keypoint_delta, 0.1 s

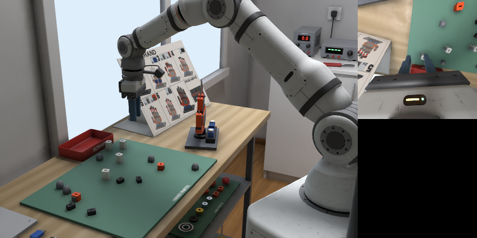R -141 478 1274, 1 100 -1, -20 0 -98, 35. Base. Camera 600, 0 36 93, 100 0 0

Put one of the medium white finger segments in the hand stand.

R468535490512500498487501506 B500500500
